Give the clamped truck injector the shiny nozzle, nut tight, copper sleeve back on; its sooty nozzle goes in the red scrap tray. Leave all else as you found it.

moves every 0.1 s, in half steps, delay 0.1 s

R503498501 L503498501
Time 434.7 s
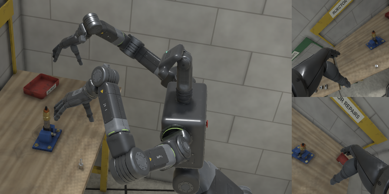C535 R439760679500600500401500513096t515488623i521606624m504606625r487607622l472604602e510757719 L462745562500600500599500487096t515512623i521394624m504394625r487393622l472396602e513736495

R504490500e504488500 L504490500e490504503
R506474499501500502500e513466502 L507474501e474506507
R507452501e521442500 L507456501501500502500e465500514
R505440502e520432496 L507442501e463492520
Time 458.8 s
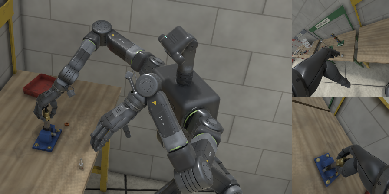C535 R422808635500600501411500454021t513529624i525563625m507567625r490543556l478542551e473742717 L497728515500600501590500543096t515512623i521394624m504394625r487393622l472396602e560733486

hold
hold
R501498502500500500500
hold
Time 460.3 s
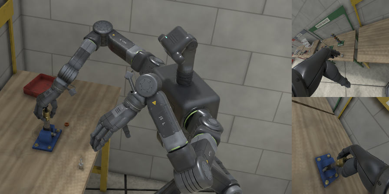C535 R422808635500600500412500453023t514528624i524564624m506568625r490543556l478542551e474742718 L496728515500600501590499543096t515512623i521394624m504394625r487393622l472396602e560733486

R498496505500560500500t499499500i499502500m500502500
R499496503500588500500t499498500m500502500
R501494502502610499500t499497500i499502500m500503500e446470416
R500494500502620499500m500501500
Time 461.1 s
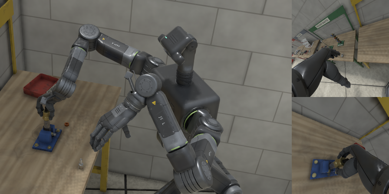C535 R421806636500600500434500575032t513523624i524569625m506570625r490543556l478541551e459737690 L496728515500600501590499543096t515512623i521394624m504394625r487393622l472396602e560733487

R503494501502622499500t502500500e478492412
R503494501501622497500t501500500r500499504e486488423
R503492501500620500500m500501500r500500502l500500502e490492435
R503490501501622502500r500500502l500500502e492506452
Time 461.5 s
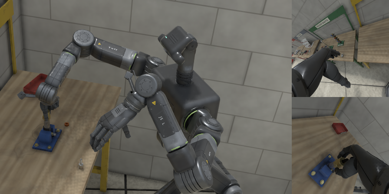C535 R421806636501600500499500600032t514523624i524570625m506570625r490541562l479540556e456735678 L496728515500600501590499543096t515512623i521394624m504394625r487393622l472396602e560733486

R503494501500622500500i500501500r500500502e491520466
R501494502500620500500t501500500r500500502l500500502
R501494502500620500500
R501494502500622500500r500499501
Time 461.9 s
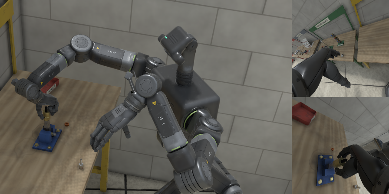C535 R421804636500600500571500571033t515522624i524571625m506571625r490541564l478539558e454738671 L496728515500600501590499543096t515512623i521394624m504394625r487393622l472396602e561733486

R502494504500624500500r500499501l501500501
R501492502500622500500
R502492504500622500500r500500501e514500572
R502494504500620500500r500500501e524502591
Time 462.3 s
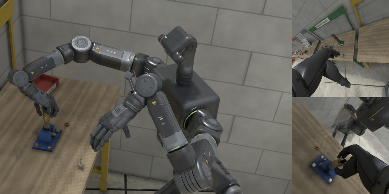C535 R421803636501600500600499498033t515522624i524571625m506571625r490540565l479539559e454742677 L496728515500600501590499543096t515512623i521394624m504394625r487393622l472396602e561733486

R502494504501620502500
R503492501499620503500
R502492499498608501500
R504494500498568501500
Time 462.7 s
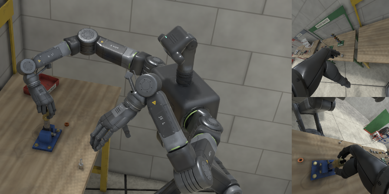C535 R421803636500600501568500427033t515522624i524571625m506571625r490540566l479539559e459742695 L496728515500600501590499543096t515512623i521394624m504394625r487393622l472396602e561733486

R504496498498528501500
hold
R502498499
Rm500499500
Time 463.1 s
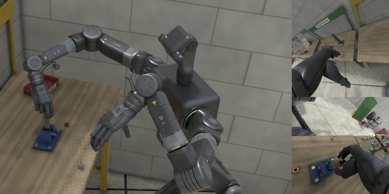C535 R421802636501600500551500414033t515522624i524571625m506571625r490540566l479539559e463742703 L496728515500600501590499543096t515512623i521394624m504394625r487393622l472396602e561733486

R503498501500498500500t500504500i500496500m500495500
R503498501501496502500
R502498499501490502500m500495500
R502498499500484500500t500498500i500496500m500495500
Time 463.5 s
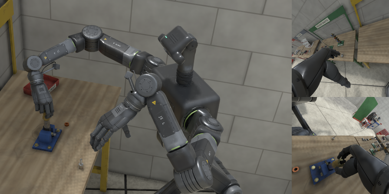C535 R421802636500600500553500415027t515525624i524567625m506567625r490540566l479539559e463742703 L496728516500600501590499543096t515512623i521394624m504394625r487393622l472396602e560733486

R502498499500456500500m500495500
R503498501500418500500i500496500m501500500
R503498501500388500500t500501500i499500500m500499499
R501498502500376500500t501507499i499498499m500496498r500500499l500500499e465496392
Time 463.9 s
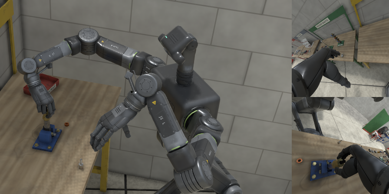C535 R421802636500600500580500440027t515523624i524565625m506565626r490540566l479539559e460743696 L496728515500600501590499543096t515512623i521394624m504394625r487393622l472396602e561733486

R500498500500376500500t501513498i499495499m499493498r500500497l500500497
R503496501501374502500t501513497i500494498m500493497
R504498503503376501500t500512497i499492498m500492497r500500497
R501496502503376501500t500512497i499492498r500500497l501501498e498472449
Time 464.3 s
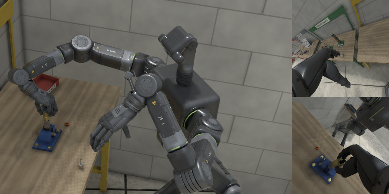C535 R421802636500600499598500518022t516527624i524565625m506563625r490540563l479539557e454742677 L496728515500600501590499543096t515512623i521394624m504394625r487393622l472396602e561733486

R501496502502376499500l501501498e503462462
R501496502500376500500r500500497l501501498
R501498502500374500500l500500498
R501498502500376500500r500501497l500500498e511468524
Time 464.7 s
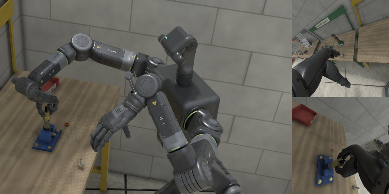C535 R422802636500600500554500584022t516527624i523565625m506563625r490540560l479541554e454736671 L497728515500600501590499543096t515512623i521394624m504394625r487393622l472396602e560733486

R500498500500378500500
R500496500500376500500r500501498l500501498
R500496500499376498500
R500498500500376500500r500501498
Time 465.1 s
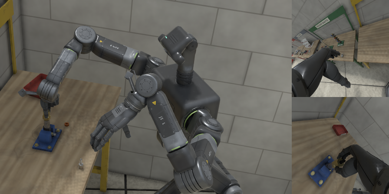C535 R421802636500600500476500597022t516527624i523565625m506563625r490541557l479541552e457731678 L497728515500600501590499543096t515512623i521394624m504394625r487393622l472396602e560733487

R500498500500374500500
R502498499500376500500
R502496499500376500500
R504498498500376500500e550548618
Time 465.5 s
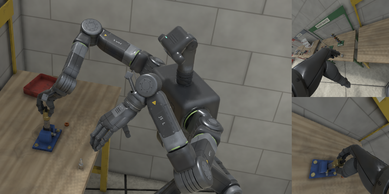C535 R421802636500600500413500549022t515527624i523565625m506563625r490542556l478541551e462730694 L496728515500600501590499543096t515512623i521394624m504394625r487393622l472396602e560733487

R504498498500378500500
R504498498500382500500
R504496498498390501500
R504498498497400499500
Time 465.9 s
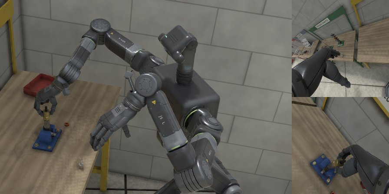C535 R421802636500600501407500464022t515527624i523565625m506563625r490542556l478541551e474740717 L496728516500600501590499543096t515512623i521394624m504394625r487393622l472396602e561733486

R504498498499410498500
R504496498499434498500
R504496498499466498500
hold
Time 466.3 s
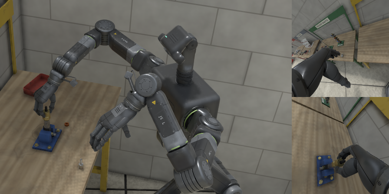C535 R421802636500600500431500428022t515527624i523564625m506563625r490542556l478541551e476742720 L496728516500600501590499543096t515512623i521394624m504394625r487393622l472396602e561733486

R504498500500498500500
hold
hold
R504498500500524500500t500509498i499495498m500495498r499501500
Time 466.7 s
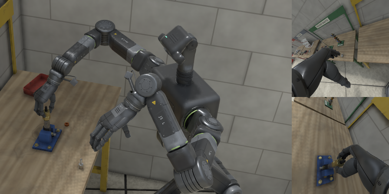C535 R421802636500600500433500426022t515527624i523564625m506563625r490542556l478541551e477743721 L496728515500600501590499543096t515512623i521394624m504394625r487393622l472396602e561733486

R504498500499548498500t500503500i500499500m500498500r500501500
R504498500500574500500t500499500i500501500m500501500r500499500e485502485
R503498501502590499500t501498500i500501500m500501500r500499500e471508472
R502498499500604500500t501498500i500502500m500501499
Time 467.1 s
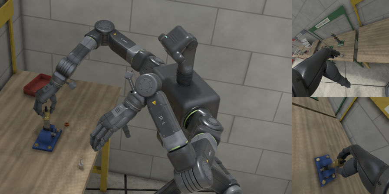C535 R421802636500600500413500451025t514526624i524566625m506566626r490542556l478541551e476742720 L496728515500600501590499543096t515512623i521394624m504394625r487393622l472396602e561733486

R500498500500616500500t501498500
R502498499501622502500t501500500e438472406
R502498499503626501500t500501500
R502498499503626501500e445472389
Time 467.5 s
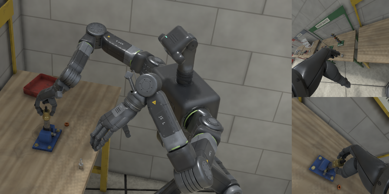C535 R421802636500600499406500534027t515525624i524567626m506567625r490542556l478541551e464740703 L496728516500600501590500543096t515512623i521394624m504394625r487393622l472396602e560733486

R500498500502626499500
R501496502502626499500e466472394
R503496501502624499500e476464395
R503496501503624501500e484468407
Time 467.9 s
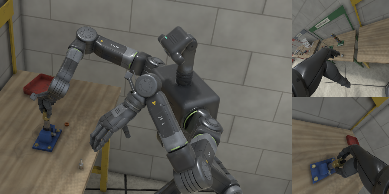C535 R421802636500600500451501587027t515525624i524568626m506567625r490542556l478541551e458737689 L496728515500600501590499543096t515512623i521394624m504394625r487393622l472396602e560733487

R503498501501626502500e488486422
R501498502500626500500e492496438
R501496502500624500500
R501498502500624500500
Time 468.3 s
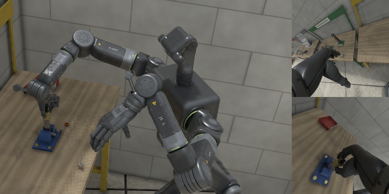C535 R421802636500600500531500595027t515525624i524568626m506567625r490542556l478541551e456733673 L496728515500600501590499543096t515512623i521394624m504394625r487393622l472396602e560733486

R503498501500624500500
R501498502500622500500
R501498502498622501500
R502498504498624501500e505510552
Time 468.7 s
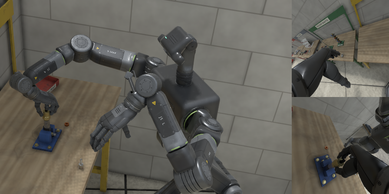C535 R421802636500600501590500543027t515525624i524568626m506567625r490542556l478541551e454738671 L496728515500600501590499543096t515512623i521394624m504394625r487393622l472396602e560733486

R504498503500624500500
R502498504500624500500
R501498502500626500500
R503496501498600501500
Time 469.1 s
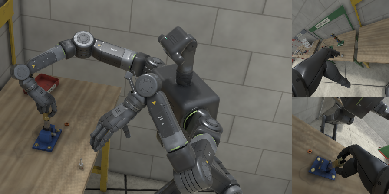C535 R421802636500600501593500463027t515525624i524568626m506566625r490542556l478541551e456740683 L496728515500600501590499543096t515512623i521394624m504394625r487393622l472396602e560733486

R503496501498558501500
hold
hold
hold
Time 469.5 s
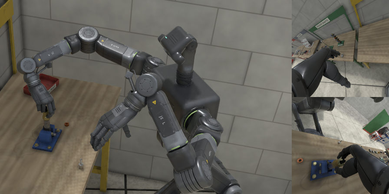C535 R421802636500600500574500433027t515525624i524568626m506567625r490542556l478541551e460740694 L496728516500600501590500543096t515512623i521394624m504394625r487393622l472396602e560733487

hold
Ri500501500m500501500r500500501l500500501
R504498503m500503500r500500503
R504498503m500502500r500500502l500499501
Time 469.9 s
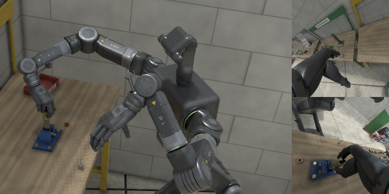C535 R421802636500600500574500433027t515525624i524568626m506567625r490542557l478541552e460740695 L496728515500600501590499543096t515512623i521394624m504394625r487393622l472396602e560733486

R504498503r500499504l500499501
Rt500499500r500499505l501497503
R503498501l501498503
Rm500501500r500500504l501499505
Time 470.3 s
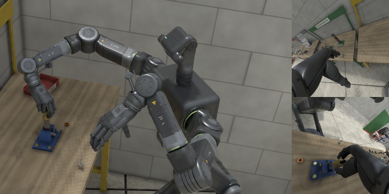C535 R421802636500600500574500433029t515525624i524569626m506569625r490540563l479539555e460740695 L496728515500600501590499543096t515512623i521394624m504394625r487393622l472396602e560733487

Rt500502500i500497500m500498500r500500503l500500505
R502498499500498500500t500504500i500494500m500496500
R502498499500494500500t500504500
R502498499500490500500t500499500i500494500m500501500
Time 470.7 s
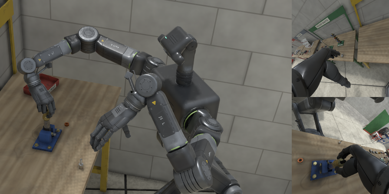C535 R421802636500600500575500434025t515526624i524565626m506567625r490540566l479539560e460740695 L496728515500600501590499543096t515512623i521394624m504394625r487393622l472396602e560733487

R502498499500480500500t500504499i499498499m500499499l500501499
R502498499500446500500t501510497i499496498m500496498r500500498l501501498
R502498499500410500500t501511498r500500497l501500497
R502498499500388500500t500508499l501500497
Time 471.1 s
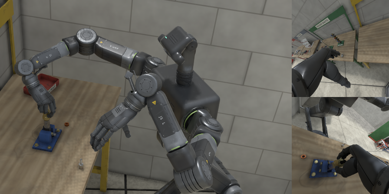C535 R421802636500600500588500453023t516527624i524564625m506566624r490540565l479539558e458740691 L496728516500600501590500543096t515512623i521394624m504394625r487393622l472396602e560733486

R504496498500384500500t499508498i499495499r500500497
R504496498500384500500t499510497i499494498m500496499r500500497l500500498
R504496498500382500500t499511497i499493498l500500498
R504496498501382502500t499513497m500495499r500500497l500501498e497480461
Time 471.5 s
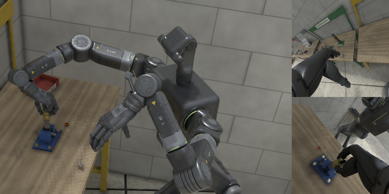C535 R421802636500600499596500526022t516527624i524564625m506565624r490540561l479539555e454741676 L496728515500600501590499543096t515512623i521394624m504394625r487393622l472396602e560733487

R504496498501382502500l500501498
R504496500503382501500r500501497l500501498
R504496500502380499500t498513496l500501498e507468505
R504498500502380499500
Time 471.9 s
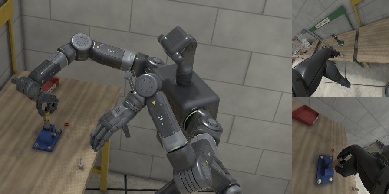C535 R421802636500600500552500586022t517528624i524564625m506565625r491541558l479540553e454737672 L496728515500600501590499543096t515512623i521394624m504394625r487393622l472396602e560733487

R504498500500382500500r499501499l500501499
R503496501500382500500
R504496503500382500500
R504496503500382500500t497512497m500495498r500501499e524482574
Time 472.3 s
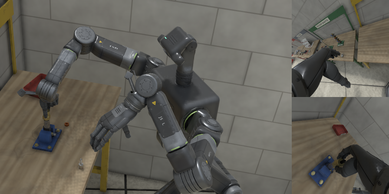C535 R421802636500600500477500597022t516528624i524564625m506565625r490542557l478542551e457731678 L496728515500600501590499543096t515512623i521394624m504394625r487393622l472396602e560733487

R504498503498382501500
R505498502498382501500
R505498502498382501500e539532611
R504498503500382500500
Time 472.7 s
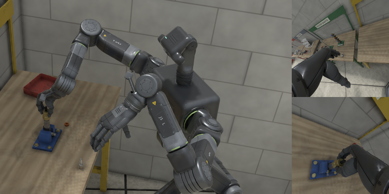C535 R421802636500600500416500554022t515528624i524564625m506566625r490542556l478542551e461730693 L497728515500600501590499543096t515512623i521394624m504394625r487393622l472396602e560733486

R504498503500382500500
R504496503498384501500
R504496503498386501500
R502496504498396501500e545522558
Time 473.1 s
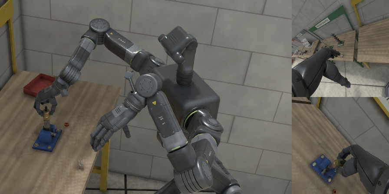C535 R421802636501600501402501481022t515528624i524564625m506566625r490542556l478542551e470737712 L497728515500600501590499543096t515512623i521394624m504394625r487393622l472396602e560733486

R502496504498406501500
R501496502496420502500
R501496502496450502500
hold
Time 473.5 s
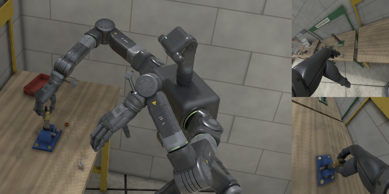C535 R421802636500600501429501430022t515528624i524564625m506566625r490542556l478542551e476741720 L496728515500600501590499543096t515512623i521394624m504394625r487393622l472396602e560733486

R501496502497494499500
hold
hold
R501496502500504500500
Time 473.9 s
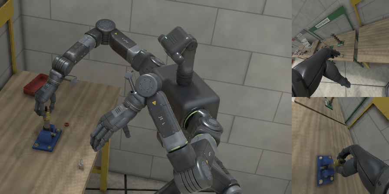C535 R421802636500600500433500426022t515528624i524564625m506566625r490542556l478542551e477741721 L496728515500600501590499543096t515512623i521394624m504394625r487393622l472396602e560733487

R501498502500524500500t499505499i500497499m500497499
R503498501500546500500t500499500i500501500m500500501e493508495
R501498502500572500500m500501500e484518488
R501498502500592500500t501498500i500502500m500501500
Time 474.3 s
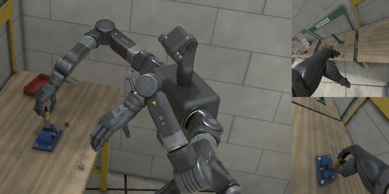C535 R422802636500600500420501440024t514527624i524566625m507567626r490542556l478542551e476742720 L497728515500600501590499543096t515512623i521394624m504394625r487393622l472396602e560733487

R502498499500608500500m500501499
R501496497499616503500
R501496497501622502500t500499500i499500500
R502498499500624500500
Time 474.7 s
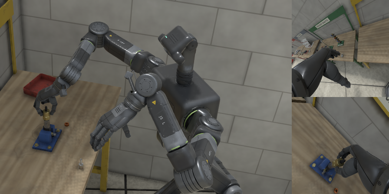C535 R421802636500600500400500506027t515526624i524567625m507568625r490542556l478542551e470742712 L496728516500600501590499543096t515512623i521394624m504394625r487393622l472396602e560733486

R502498499500626500500e446480391
R502498499502626499500
R504498500502624499500i500501500r500500501l500500501e466466391
R504498500501624497500e477462399
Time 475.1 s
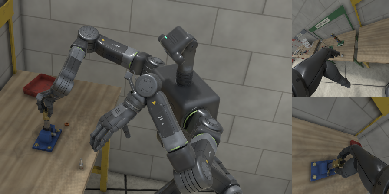C535 R421802636500600500436500577028t515525624i524568625m507568625r490542556l478542551e459738693 L496728515500600501590499543096t515512623i521394624m504394625r487393622l472396602e560733486

R503496501500626500500r500499502e485466408
R503496501500626500500l501498505e487486421
R501496502500624500500r500498506
R501498502500624500500l500499502
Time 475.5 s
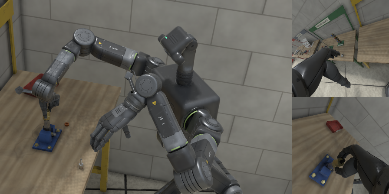C535 R421802636500600500513500599029t515525624i524569625m507568625r490541559l478540555e456733676 L496728515500600501590499543096t515512623i521394624m504394625r487393622l472396602e560733486

R501500502500624500500r500500504l500500502e489530479
R501498502500624500500r500501503
R501498502500624500500m500501500r500500502
R502500504500624500500r500500502l500500502
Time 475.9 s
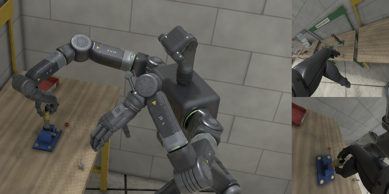C535 R421802635500600500581500558029t515525624i524569625m507568625r490541564l478540557e454737671 L496728515500600501590500543096t515512623i521394624m504394625r487393622l472396602e561732486

R502498504500622500500e506508549
R502498504500624500500r500500501
R501496502498624501500l501499501
R503496501498622501500
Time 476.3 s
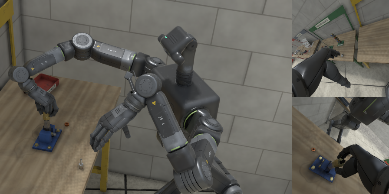C535 R421802636500600501598500480029t515525624i524569625m507569625r490540566l478540559e455740679 L496728515500600501590499543096t515512623i521394624m504394625r487393622l472396602e561733486

R503496501498596501500
R503496501498550501500
hold
R504498498500502500500
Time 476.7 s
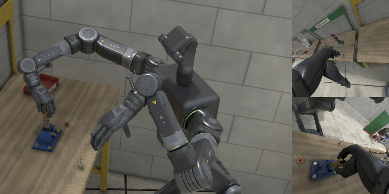C535 R421802636500600500575500433029t515525624i524569625m507569625r490540566l479539560e460740694 L497728516500600501590500543096t515512623i521394624m504394625r487393622l472396602e560733486

R504498498
hold
Rt500499500i500497500m500498500
R503498501499496503500i500495500m500496500
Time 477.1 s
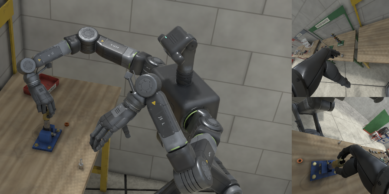C535 R421802636501600500574500433029t515525624i524569625m507569625r490540566l479539560e460740695 L496728515500600501590499543096t515512623i521394624m504394625r487393622l472396602e560733486

R501498502499494503500i500495500
R500498500500488500500i500495500m500496500
R500498500500476500500i500499499m500496500
R502498499500442500500t500502500i500498499m499500500
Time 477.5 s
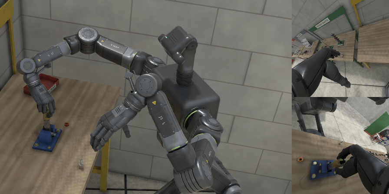C535 R421802636500600500578500437026t515524624i524564626m507565625r490540566l479539560e459740694 L497728515500600501590500543096t515512623i521394624m504394625r487393622l472396602e560733486

R501498502501410502500t501507499i499496499m500499499r500500499l500500499
R503498501503390501500t501512497i499493498m500496498r500500497l500500497
R503498501501384502500t501513497i499492498m500494498l501500497
R503496501500384500500i499491498r500500497
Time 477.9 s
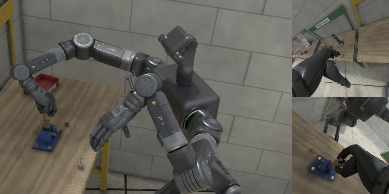C535 R421802636499600500600501491023t516527624i524564625m506565625r490540564l479539558e455741682 L496728515500600501590499543096t515512623i521394624m504394625r487393622l472396602e560733486

R503496501502382499500t500512497m500494498r500500497l501501497
R503496501502382499500i498491498
R502496499501382502500r500500497l500500498e505460472
R500496500501384502500r500500497l500500498
